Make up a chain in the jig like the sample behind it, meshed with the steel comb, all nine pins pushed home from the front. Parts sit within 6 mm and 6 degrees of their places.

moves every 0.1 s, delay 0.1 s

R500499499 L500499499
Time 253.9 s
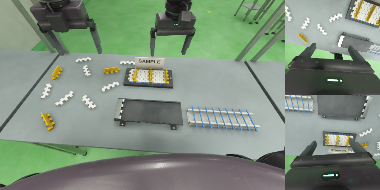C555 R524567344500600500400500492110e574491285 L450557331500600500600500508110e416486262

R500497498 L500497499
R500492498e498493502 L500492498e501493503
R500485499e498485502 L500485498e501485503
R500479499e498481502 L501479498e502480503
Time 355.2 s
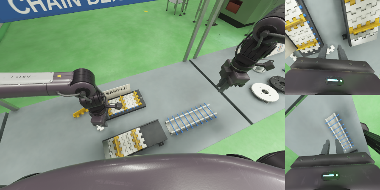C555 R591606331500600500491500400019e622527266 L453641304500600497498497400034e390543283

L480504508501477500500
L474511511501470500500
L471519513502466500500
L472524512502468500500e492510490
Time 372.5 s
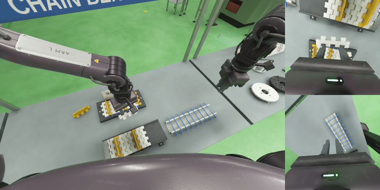C555 R591606331500600500491500400019e622527266 L481633315502600501410502456044e419523297

L525499482500536499500
L525499482500536499500
L525499483500536499500
L525499483500535499500e529494501
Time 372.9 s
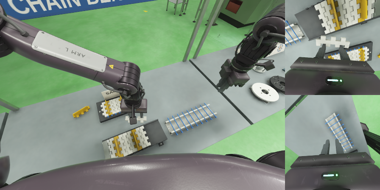C555 R591606331500600500491500400019e622527266 L493633307503600499401503510044e430520299

L525500483500535499500e532493499
L525505482500536500500
L524511482500536500500
L523519483500534499500
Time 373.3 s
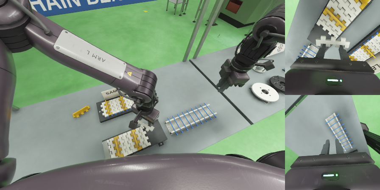C555 R591606331500600500491500400019e622527266 L505634300503600497421504561044e444517299

L521525485500531499500e528523506
L516527489500523499500e517534510
L510525492500515499500e507536510
L503518496500507500500e502528507
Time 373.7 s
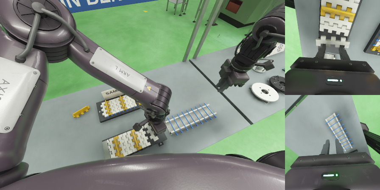C555 R591606331500600500491500400019e621527266 L514645294502600496457505590044e456526301

L500509498500502500500e502516503
Le501506501
L499500499
hold
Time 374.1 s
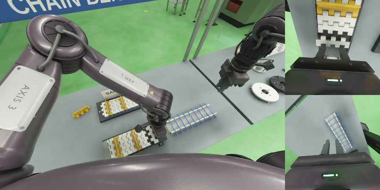C555 R591606331500600500491500400019e622527266 L516650293502600495463505593044e456534303

hold
hold
hold
hold
L498501499
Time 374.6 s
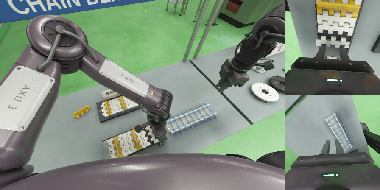C555 R591606331500600500491500400019e622527266 L515650293502600495463505593044e456534303

L497502500
L497503502
L497503502501501500500
L498504500503501501500e502507501
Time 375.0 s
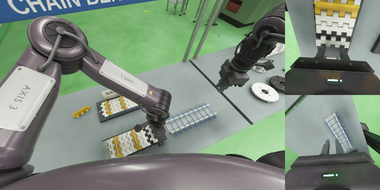C555 R591606331500600500491500400019e622527266 L515651294502600495463505593044e456534303

L498504500504500502500e504509501
L497503499503500501500e501507501
L496502499502500500500e499508501
L493501498
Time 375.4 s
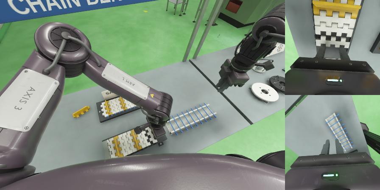C555 R591606331500600500491500400019e621526266 L514653294500600500463500593044e456537304

L492500497
L492499497
L494499498
L496499499
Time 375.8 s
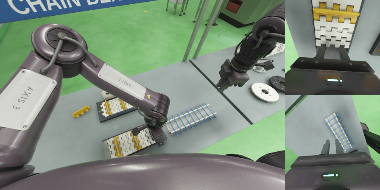C555 R591606331500600500491500400019e622526266 L512653293500600500463500593044e454538304

hold
hold
L499500500501500501510
L499500500501500501506
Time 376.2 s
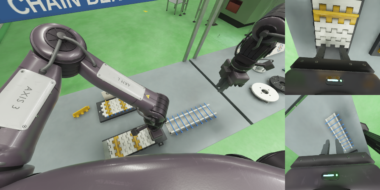C555 R591606331500600500491500400019e621527266 L511653293500600500463500593044e453538304

hold
hold
hold
hold
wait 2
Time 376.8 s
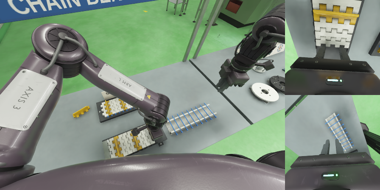C555 R591606331500600500491500400019e622527266 L511653293499600500463499593044e454538304

L499498499
L500493498
L499489499500499499500
L493486502500496499500
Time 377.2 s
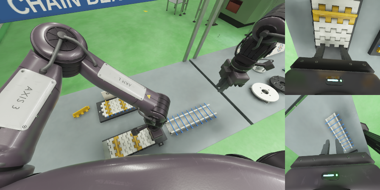C555 R591606331500600499491500400019e622527266 L511652293499600501463499593050e454537304

L483486505500492500500
L468492511500485500500
L455498515500479500500
L447500517500475500500
